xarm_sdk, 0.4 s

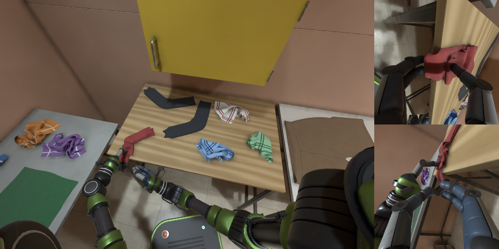R 422 194 806, 71 69 -14, 24 -43 -87, 14, tips 0 -16 146, 12 15 147, -12 16 146. L 510 270 775, 62 -24 -74, 70 -27 67, 48, tips 0 35 145, 12 -30 147, -12 -30 147. Base. Head -9 54. Camera 103 -10 1595, 57 -9 -81, -15 -99 0
right.set_servo_cartesian([422.5, 194.2, 805.6, -99.2, -28.0, -41.3])
right.set_gripper_position(96)
right.move_thumb(0.0, -16.1, 145.5)
right.move_index(11.5, 15.0, 146.6)
right.move_middle(-11.5, 15.5, 146.5)
left.set_servo_cartesian([510.3, 269.8, 774.7, 138.1, 0.1, 69.0])
left.set_gripper_position(325)
left.move_thumb(0.0, 35.3, 145.5)
left.move_index(11.5, -30.0, 146.8)
left.move_middle(-11.5, -30.0, 146.6)
base.move(0.0, 0.0, 0.0)
head.move(-8.7, 54.5)

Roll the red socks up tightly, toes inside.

right.set_servo_cartesian([422.6, 194.3, 805.6, -99.3, -28.0, -41.3])
right.set_gripper_position(97)
right.move_thumb(0.0, -16.0, 146.0)
right.move_index(11.5, 15.0, 146.8)
right.move_middle(-11.5, 15.2, 146.4)
left.set_servo_cartesian([511.8, 269.9, 785.2, 154.1, 0.3, 69.0])
left.set_gripper_position(242)
left.move_thumb(0.0, 28.7, 145.5)
left.move_index(11.5, -24.2, 146.8)
left.move_middle(-11.5, -24.2, 146.6)
head.move(-8.7, 54.4)
